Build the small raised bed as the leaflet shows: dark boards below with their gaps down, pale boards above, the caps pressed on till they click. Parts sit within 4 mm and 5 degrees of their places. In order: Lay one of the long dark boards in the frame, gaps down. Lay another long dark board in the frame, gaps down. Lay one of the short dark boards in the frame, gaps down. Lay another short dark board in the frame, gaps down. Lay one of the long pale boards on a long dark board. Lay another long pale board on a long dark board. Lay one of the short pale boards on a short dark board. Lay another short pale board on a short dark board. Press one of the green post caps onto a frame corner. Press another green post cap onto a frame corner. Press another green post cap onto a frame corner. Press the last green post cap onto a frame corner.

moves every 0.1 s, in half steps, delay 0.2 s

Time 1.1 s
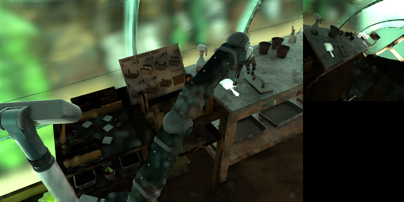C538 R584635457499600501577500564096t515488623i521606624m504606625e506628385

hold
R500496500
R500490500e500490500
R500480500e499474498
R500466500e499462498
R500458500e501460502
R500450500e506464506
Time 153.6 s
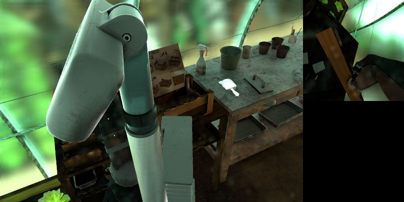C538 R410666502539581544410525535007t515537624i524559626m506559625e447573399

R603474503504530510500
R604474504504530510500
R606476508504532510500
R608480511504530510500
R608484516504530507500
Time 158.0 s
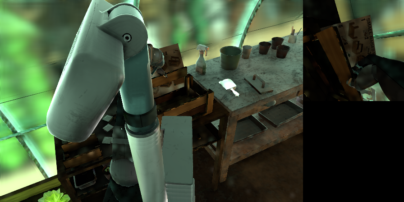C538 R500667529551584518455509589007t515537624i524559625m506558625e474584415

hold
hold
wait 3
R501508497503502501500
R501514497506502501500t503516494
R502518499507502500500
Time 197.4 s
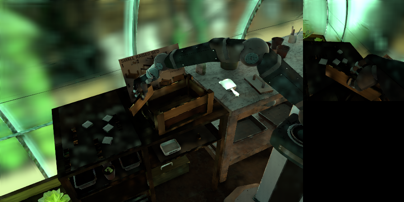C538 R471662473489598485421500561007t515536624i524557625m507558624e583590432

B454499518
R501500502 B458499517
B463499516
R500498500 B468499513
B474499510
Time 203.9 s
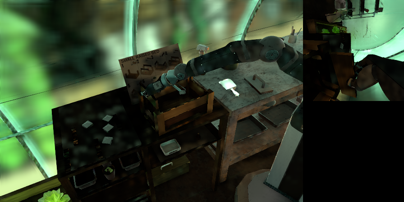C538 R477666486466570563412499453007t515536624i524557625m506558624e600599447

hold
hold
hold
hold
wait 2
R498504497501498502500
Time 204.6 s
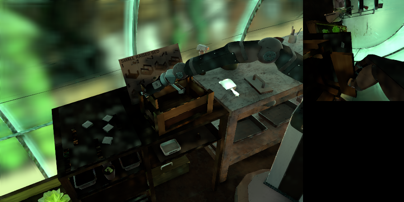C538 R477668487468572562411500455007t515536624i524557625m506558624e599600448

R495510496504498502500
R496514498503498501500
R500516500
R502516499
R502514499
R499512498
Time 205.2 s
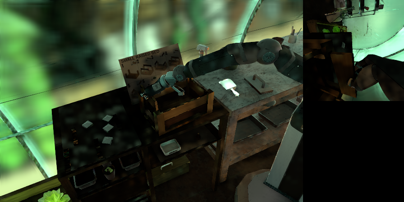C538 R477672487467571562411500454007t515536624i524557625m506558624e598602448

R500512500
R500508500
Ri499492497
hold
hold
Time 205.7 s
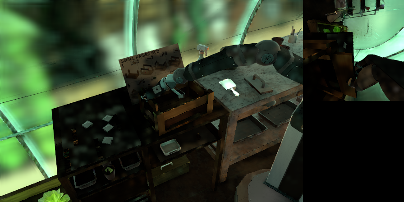C538 R477674487467571562411500454007t515536624i524557625m506558624e598603448

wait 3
R503516501499502503500
R503532501496504505500
R504548502496504505500
R501556502498502504500
R501554502
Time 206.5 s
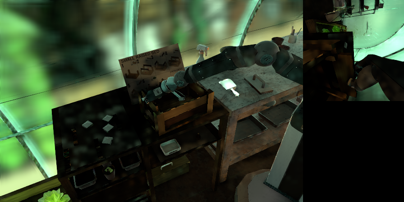C538 R477680487467571562411496456007t516536624i524557625m506558624e597605449

R502544499
R502524499
hold
hold
hold
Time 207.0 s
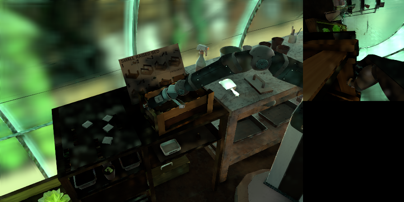C538 R477689487466571562410496456008t515535624i524558625m506558625e594609449

Rt501509498i499496499m500496499
Rt501500500i500499500m500499500
Rt500498500i500502500m500502500
R501500502t500496500i500504500m500504500
Rt500490500i501511500m500511500
Rt500478500i500523500m500523500
Rt500474500i499526500m500525500
Ri499519500m500519500
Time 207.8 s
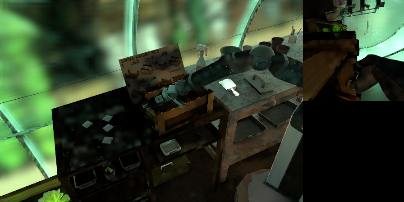C538 R477690487466571562410496456031t515524625i525570626m506571625e595609449

Rm500509500
Ri500503500
hold
hold
hold
hold
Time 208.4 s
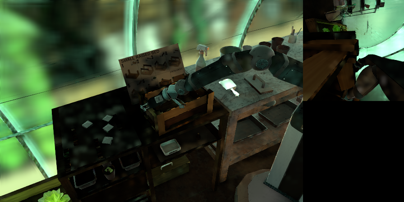C538 R477689487466571562410496456070t515504624i524589626m507589625e595609449

R500488500
R500468500
R501450494494502499500
R504442483486506497500
R505448474479510496500
R505464466472514493500
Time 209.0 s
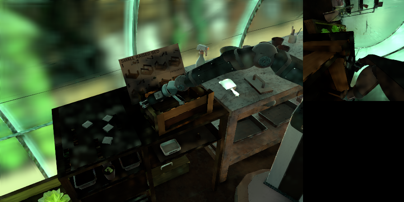C538 R478679485469575558409494459070t515504624i524589626m507589625e597604448

R506478464470516493500
R505484462470518493500
R506488461469518491500
R507490463470520490500
R507490463471520492500
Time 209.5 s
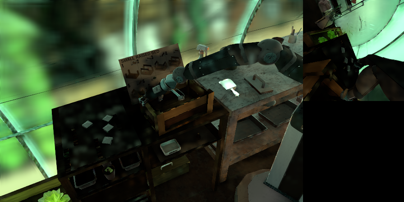C538 R480674474483591539403492476070t515504624i524589626m507589625e598601445

R506490461473520491500
R506490461473520491500
R507492463475522490500
R506494468478520490500
R503496475484514493500
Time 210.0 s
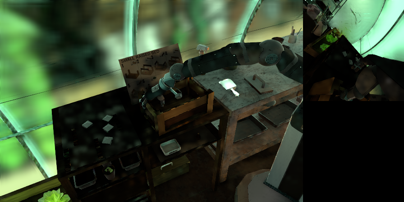C538 R482672465495598520400496495070t515504624i524589626m507589625e598600443

R502498485491508496500
R500498493
hold
R500500500
hold
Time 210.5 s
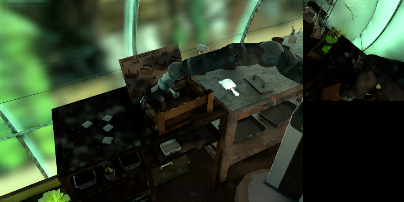C538 R483672461500599512400500503070t515504624i524589626m507589625e597601442

B501500499
B506500497
B513500494
B520500490
B527500486
B533499483
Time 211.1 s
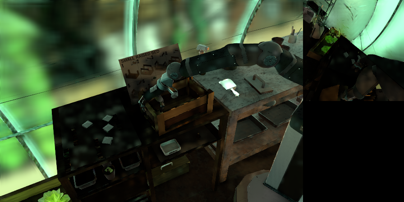C538 R480672461500599512400500504070t515504624i524589626m507589625e594601440

B539499480
B545499479
B550499477
R500500500 B555499473
B560498470
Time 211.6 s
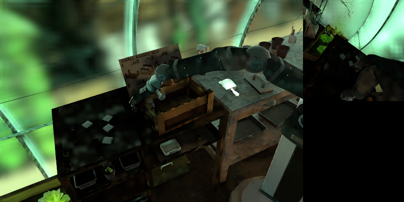C538 R464672461501599512401500513070t515504624i524589626m507589625e578601431

B564498468
B567498467
R498502501 B569498467
B572498464
B574497463
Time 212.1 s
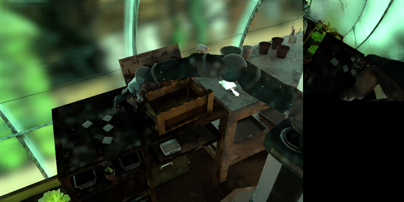C538 R445672464503599512403500524070t515504624i524589626m507589625e552601421

B574497463
B573497465
B573498465
B572498465
B571498465
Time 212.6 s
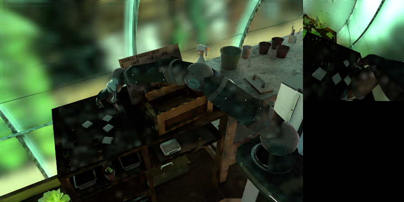C538 R420672470504599511407500537070t515504624i524589626m507589625e521601413

B568498466
B565498468
B562498469
B557498472
B552498475
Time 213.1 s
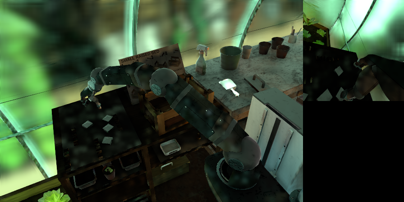C538 R397672479506599511413500549070t515504624i524589626m507589625e492601409

R502498499 B547498477
R502498499 B542499480
B536499484
R502500499 B530499487
B523499489
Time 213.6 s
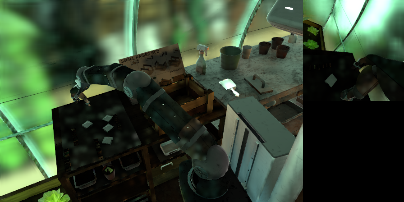C538 R384672486507599510417500556070t515504624i524589626m507589625e472601408

B516499493
B509499496
hold
hold
R500498500
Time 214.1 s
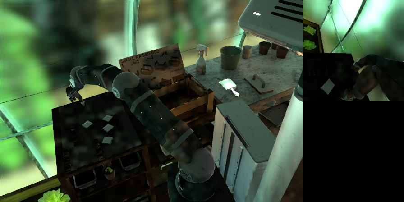C538 R380672487507599510418500557070t515504624i524589626m507589625e465601408

hold
hold
hold
hold
hold
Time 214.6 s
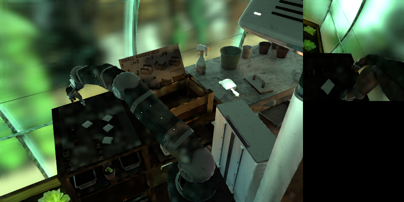C538 R381672487507599510418500557070t515504624i524589626m507589625e465601408

hold
R501522502 B500500500
R499550503
R497580507500502500500
R498600508498502501500
R500608507
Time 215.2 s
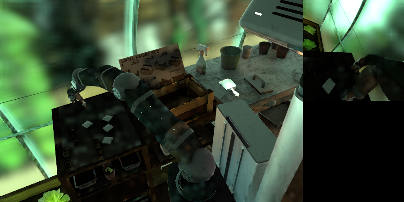C538 R381679488507599510418500557070t515504624i524589626m507589625e464605410

R499606506500502500500
R499586503
R501560502
R500528500
R500508500
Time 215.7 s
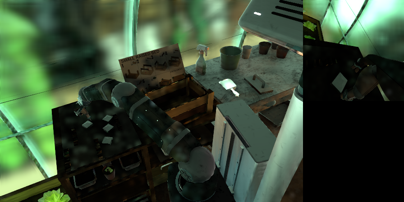C538 R381706489507599509419500559070t515504624i524589626m507589625e460617414

hold
hold
hold
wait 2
R499512498t500505500i500496500m500495500
R500524496500500500500
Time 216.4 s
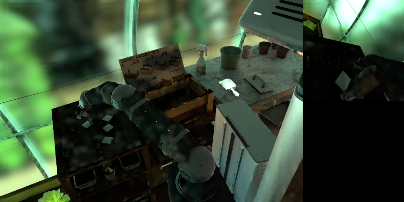C538 R381707489507599509419500559070t515504624i524589626m507589625e460617414

R500530496t500505500i500496500m500495500
R499526498t500502500i500499500m500499500
R500524500t500508500i500497500m500497500
R500520500t500503500i500499500m500498500
R500512500t500509500i500495500m500495500
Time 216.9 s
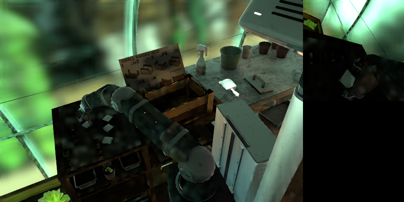C538 R380714489507599509419500559058t515511624i524584626m506584625e459621415

Rt500497500i500499500m500501500
Rm500501500
Rm500502500
Rt500504500i500495500m500495500
Rm500495500
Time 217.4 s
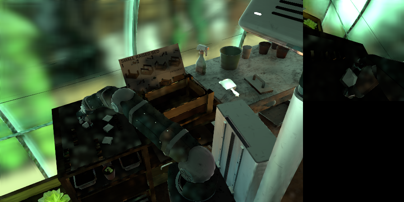C538 R380715489507599509419500559056t515511625i524582626m506582625e459622415

Ri500495500m500495500
Rt500504500i500494500m500495500
Rt500504500m500495500
Rt500499500i500499500m500495500
Rt500507499i499496499m500497499
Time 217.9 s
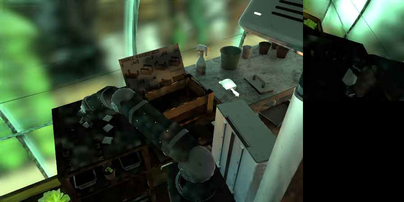C538 R380715489506599509419500559044t515516625i524575626m506575625e459622415

Rt501524495i499488498m500491497
Rt503539487i498481495m499484494
Rt504543485i498479494m499481493
Rt505542484i498477493m499479492
hold
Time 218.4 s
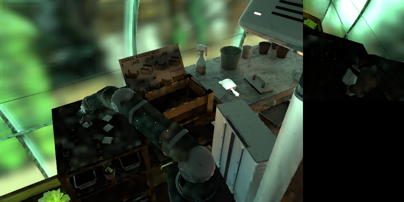C538 R380715489507599509419500559040t515519624i524574625m506574625e459622415

hold
hold
hold
R500478500
R504454500
R528434507500504500500
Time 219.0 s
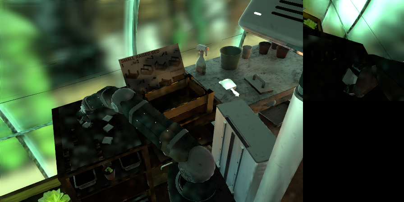C538 R380714489507599509419500559040t515519624i525573625m507574625e459621415

R553432514500508500500
R575438519500512500500
R591450522499514498500
R597456525499514498500
R599460528499514498500
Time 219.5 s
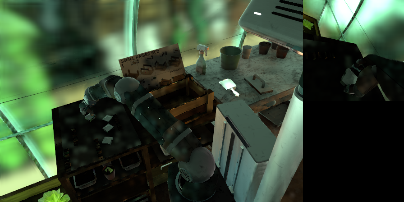C538 R393699492506599509423499564040t515519624i525573625m507574625e468604414

R601462527499516498500
R601464527500516500500
R604464528500516500500
R604464528499516498500
R602464529499516498500
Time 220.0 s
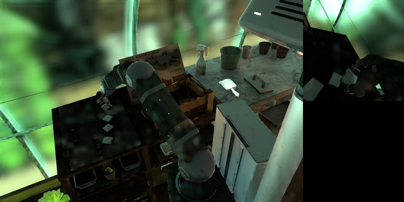C538 R422688499507599508434499575040t515519624i525573625m507574625e482591412

R601466527499516498500
R603466526499518498500
R604466528499518498500
R604470528500518500500
R599476528500518500500t506542484i496477493
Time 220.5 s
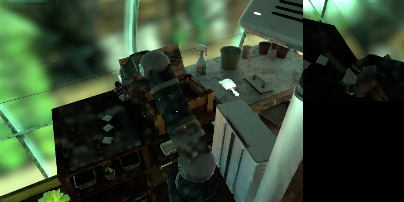C538 R445679505509599506445500583040t515519624i525573625m507574625e494583410

R578494520499514498500
R551508513499508498500
R526510508
hold
hold
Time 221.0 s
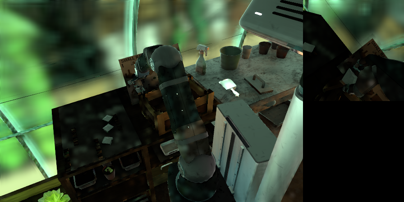C538 R465677510510599504455500589040t517519624i523574625m506573625e500581411

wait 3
R500500500
Rt503542484m499480493
hold
hold
R500502500502498499500
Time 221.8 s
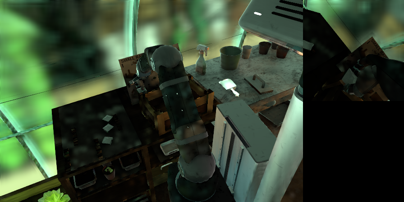C538 R465677511510599505455501589040t517519624i523574625m506573625e500581411

R499506503501496497500
R498510504500494496500t502542484
R498510504500492496500
R498514501
R499516498
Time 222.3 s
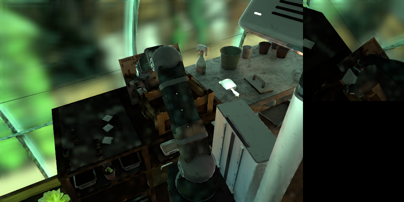C538 R465679511513599505452502588040t516519624i522574625m505573625e500583412

R502518499500500500500
R500516500500502500500
R500514500499502503500
R503516501
R503516501498502501500t502542484i499477494
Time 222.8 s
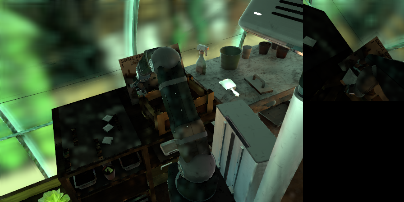C538 R465682511512599506452501588040t515519624i522574625m506573625e499584413

hold
hold
R503510501t501533490i499483496m500485495
R503506501t500512498i499494499m500495499
R503504501t500499500i499501500m500501500
R502498499t500497500i499503500m499503500
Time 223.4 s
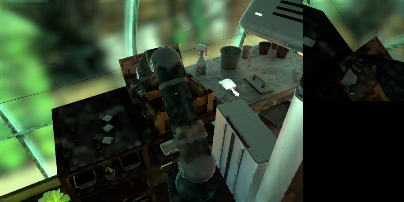C538 R465682511512599505453501588040t515518624i524573625m506573625e499584413

R502480499t500496500i500505500m499505500
R495462496500498500500t500484499i500517500m500516500
R469468479500492500500t500487500
R437492459500486500500t500492500i500508500m501509500
R420516451502482499500t500499500
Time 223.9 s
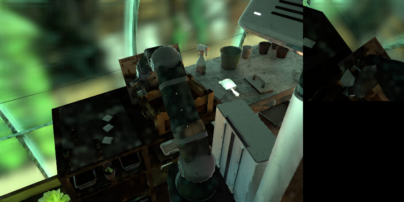C538 R463677509512599505451501587069t515505624i523589626m506588625e499582410

R416532448502480499500
R415540446500482500500t500501500m500499500
R414542448500482500500
R414542448502482499500
R415544446503480501500
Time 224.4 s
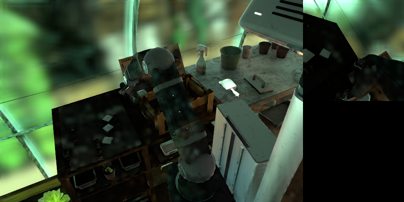C538 R441685496512599508437501577071t515504624i523590626m506589625e491582407

R417548445503482501500
R418550447500482500500
R423556451500484500500
R429558457501484502500
R451552469501490502500
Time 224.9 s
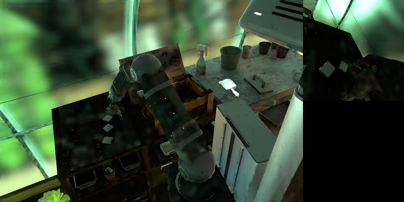C538 R420698483511599511424501566071t515504624i523590626m506589625e480588407

R472542482500494500500
R489524490
R495508496
hold
hold
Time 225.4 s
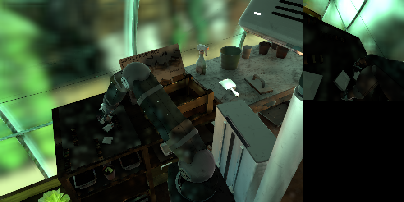C538 R413707478510599512421500561071t515504624i523590626m506589625e474593409

hold
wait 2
R500512500t500505500i501496500m500495500
R499524498
R499530498t500505500m500495500
R500528500t500503500i500496500
